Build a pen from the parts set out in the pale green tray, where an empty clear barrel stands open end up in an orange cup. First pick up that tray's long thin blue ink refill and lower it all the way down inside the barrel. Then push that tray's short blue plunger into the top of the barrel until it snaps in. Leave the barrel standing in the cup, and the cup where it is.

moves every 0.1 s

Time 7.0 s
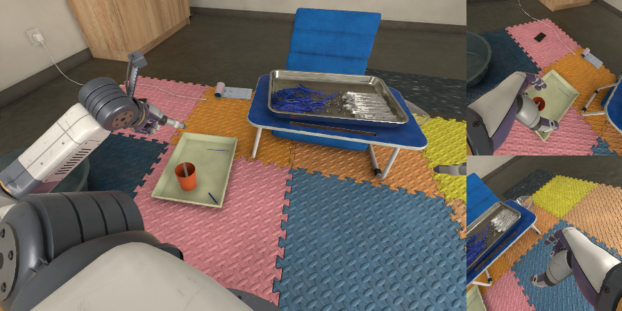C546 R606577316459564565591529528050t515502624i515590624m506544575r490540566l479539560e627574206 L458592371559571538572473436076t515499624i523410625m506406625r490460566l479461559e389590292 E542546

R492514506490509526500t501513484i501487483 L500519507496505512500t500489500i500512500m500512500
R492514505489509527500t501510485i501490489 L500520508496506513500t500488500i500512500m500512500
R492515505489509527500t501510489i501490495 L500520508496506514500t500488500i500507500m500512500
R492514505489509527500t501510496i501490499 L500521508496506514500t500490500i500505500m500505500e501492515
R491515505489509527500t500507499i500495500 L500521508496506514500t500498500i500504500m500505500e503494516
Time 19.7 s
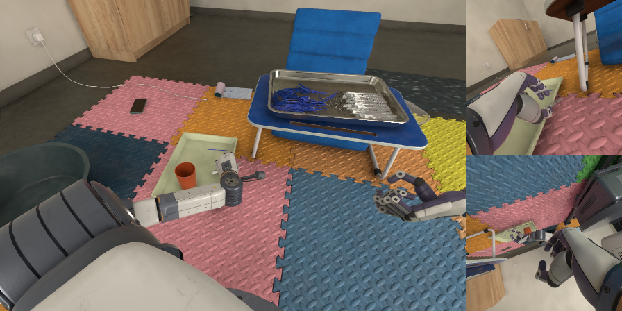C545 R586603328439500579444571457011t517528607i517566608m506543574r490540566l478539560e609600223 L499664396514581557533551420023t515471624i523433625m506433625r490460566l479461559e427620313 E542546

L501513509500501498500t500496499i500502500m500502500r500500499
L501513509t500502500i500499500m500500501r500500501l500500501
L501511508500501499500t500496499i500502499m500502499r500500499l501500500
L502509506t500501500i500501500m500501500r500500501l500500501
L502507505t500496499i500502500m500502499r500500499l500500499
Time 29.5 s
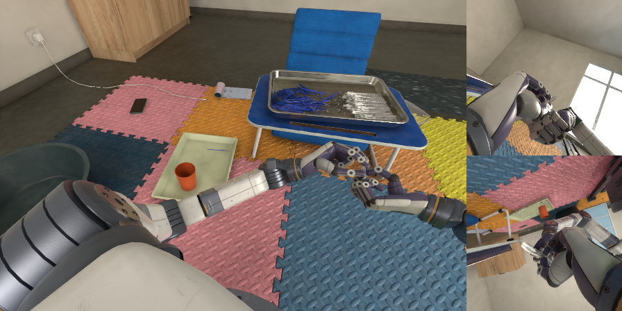C546 R580603337465479591424563485000t518536605i519555607m506543571r490540563l479539557e602612218 L575595331573485433453561436004t516463625i524444626m507444625r490457556l478459551e457626314 E542546

Rm500500497r500500497l501501498
Rt501512494m500500497r500500497l500500498
Rm500500497r500500497l500500498
hold
Rm500500497r500501497l500501498 Lt501491497i499504498m499504498
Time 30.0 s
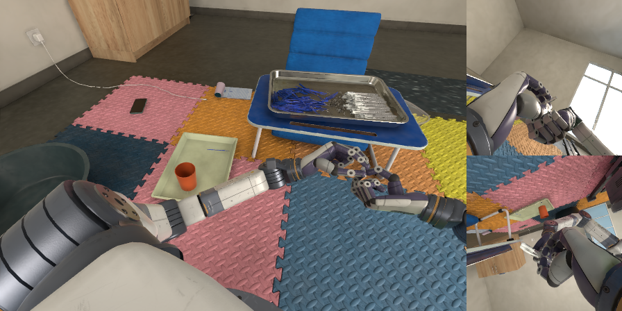C546 R580603337465479591424563485000t518536606i520554608m506543566r490540559l479540554e602612218 L575595331573485433453561436004t516463625i524444625m507443625r490457556l478459551e457626314 E542546

Lt500497499i500502499m500501499
Lt500501500i500499500m500499500
Rm500501498r499501499l500501499 Lt500503500i500496500m500497500
Lt500504500i500494500m500495500
Lt500513499i500487500m500488500r500502504l500501502
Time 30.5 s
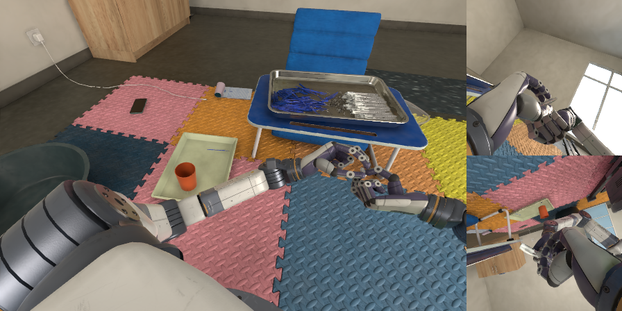C546 R580603337465479591424563485000t518536606i520554608m506544563r490541557l478541552e602612218 L575595331573485433453561436014t515468625i524439625m506439625r490457556l478459551e457626314 E542546

Ri501489493m500501499r500502499l500501499 Lt500513499i500490500m500490500r500501503l500502505
Lt500507499m500494500r500502507l501502505
Lt500501500r500500504l501502503
Lr500500504l501501503
Lr500500502
Lt500499500r500500502
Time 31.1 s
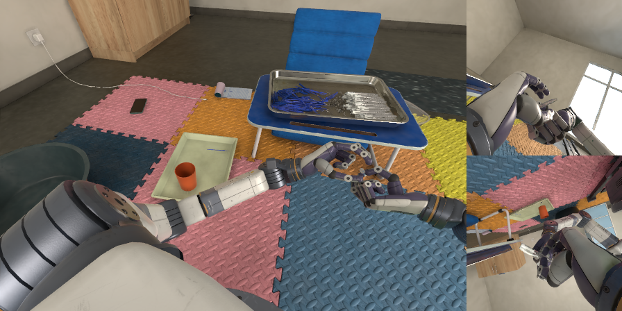C546 R580603337465479591424563485000t517536606i520554608m506545562r490543556l478542551e602612218 L575595331573485433453561436031t515476624i524431625m506431625r490459564l479462558e457626314 E542546

L498500502r500500502l500500501
L490501510
L480503520r500501501l500499501e488497503
L475504525
L476504524
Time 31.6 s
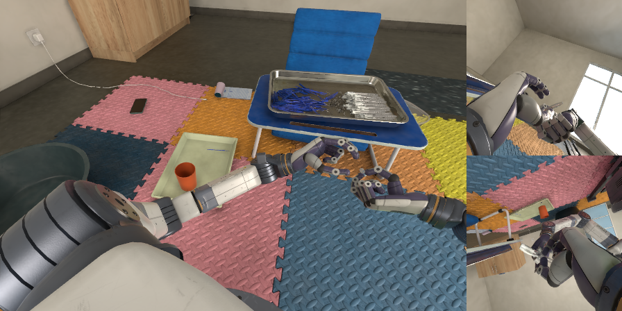C546 R580603337465479591424563485000t517536606i520554608m506545562r490543556l478542551e602612218 L569596338573485433453561436030t515476624i524431625m506431625r490460566l479461559e453625315 E542546

L484502516
hold
L499500501
hold
hold
Lt500501501i500498501m500501500
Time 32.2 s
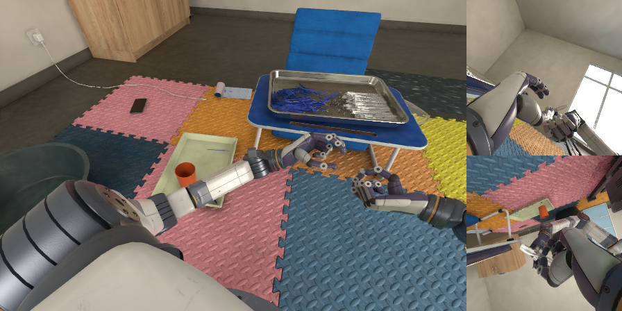C546 R580603337465479591424563485000t517536606i520554608m506545562r490543556l478542551e602612218 L564596342573485433453561436030t515476624i524431625m506431625r490460566l479461560e451623317 E542546

Lt499508502i498489502m499508496
Rt503512494 Lt499521502i496476502m499519479
Lt500530499i495472499m499524461
Lt501527497i495476496m500515459
Li496487496m501505474
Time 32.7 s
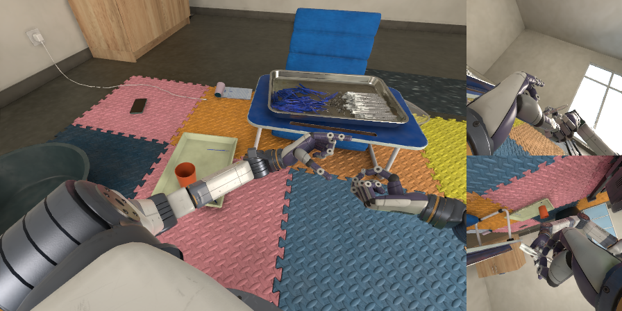C546 R580603337465479591424563485000t518536606i520554608m506545562r490543556l478542551e602612218 L564596342573485433453561436063t515506625i519400626m505456586r490460566l479461560e451623317 E542546

Li496495498m501502491
Lm501500496
hold
Lm500499498
hold
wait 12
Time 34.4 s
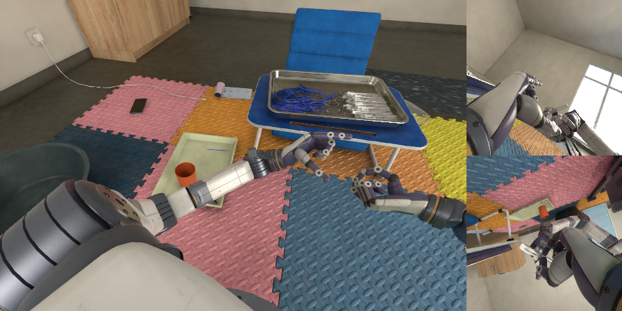C546 R580603337465479591424563485000t519536606i520554608m506545562r490543556l478542551e602612218 L564596342573485433453561436072t515512623i515395624m506456574r490460566l479461560e451623317 E542546

hold
hold
hold
hold
hold
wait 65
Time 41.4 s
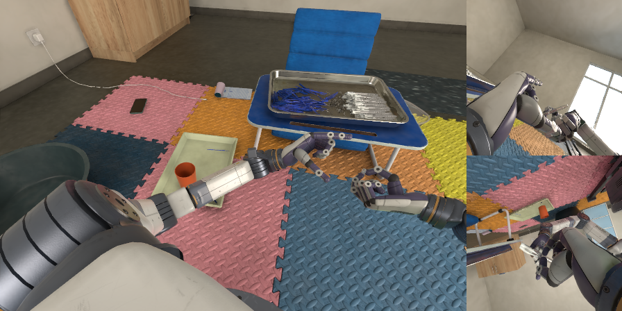C546 R580603337465479591424563485000t519536606i520554608m506545562r490543556l478542551e602612218 L564596342573485433453561436072t515512623i515395624m506456574r490460566l479461560e451623317 E542546

hold
hold
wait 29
Rt501512493i501490494
hold
hold
